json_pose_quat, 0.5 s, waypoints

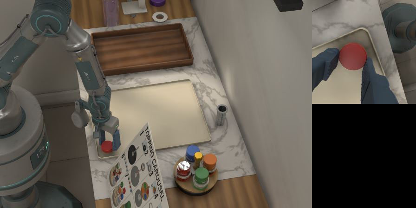R 387 75 32, 0 0 -100, -97 23 0, 45. Base. Camera 806 -996 1589, -13 63 -76, 97 23 3
{"arm": {"position": [0.387, 0.075, 0.032], "rotation": [0.000, -0.622, 0.783, 0.002], "gripper": 0.045}, "base": [0.000, 0.000, 0.000]}

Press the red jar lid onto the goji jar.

{"arm": {"position": [0.393, 0.073, 0.219], "rotation": [-0.001, -0.595, 0.804, 0.000], "gripper": 0.035}}
